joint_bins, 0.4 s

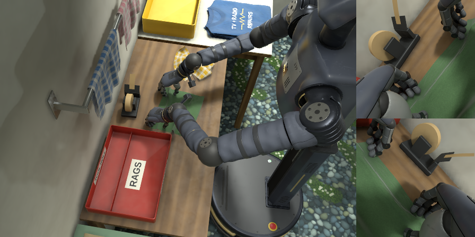R joints 14 30 -34 86 22 -48 20, 525 -216 795, -2 0 -100, 98 21 -2, 29, tips 15 24 124, 21 68 125, 4 69 125, -13 70 122, -28 72 110. L joints 57 8 -103 64 30 -37 61, 551 -47 795, -2 0 -100, -88 47 2, 32, tips 15 -22 124, 21 -68 125, 4 -70 125, -13 -70 122, -28 -72 110. Torso joints 825. Base. Camera 427 765 2099, 3 -54 -84, -99 -10 3

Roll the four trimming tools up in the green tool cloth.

126 129 128 131 127 127 129 33 128 139 125 128 121 127 128 125 127 128 123 128 128 124 128 128 130 128 132 125 127 130 0 130 109 122 127 142 125 128 135 126 128 131 128 127 131 128 128 128 128 128
